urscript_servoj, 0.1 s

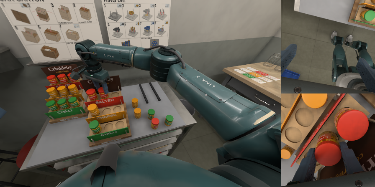R joints 95 -9 -92 49 -85 92 -82, 532 77 221, 0 -1 -100, 65 76 0, 43. L joints 3 125 26 123 -46 91 -139, 295 294 394, 0 0 -100, 0 -100 0, 110. Torso joints 469. Base. Head -15 43. Camera 109 -22 552, 71 -19 -68, -26 -96 0
servoj([1.6583, -0.1486, -1.6011, 0.8488, -1.4823, 1.5990, -1.4347]) # right
rq_move(156) # right
servoj([0.0505, 2.1838, 0.4465, 2.1391, -0.7971, 1.5966, -2.4336]) # left
rq_move(0) # left
set_torso([0.469])
set_base([0.000, 0.000, 0.0000])
set_head([-0.2655, 0.7491])

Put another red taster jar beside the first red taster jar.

servoj([1.6570, -0.1480, -1.6019, 0.8500, -1.4829, 1.5976, -1.4342]) # right
rq_move(133) # right
servoj([0.0494, 2.1844, 0.4468, 2.1382, -0.7970, 1.5966, -2.4341]) # left
set_base([0.000, 0.000, 0.0003])
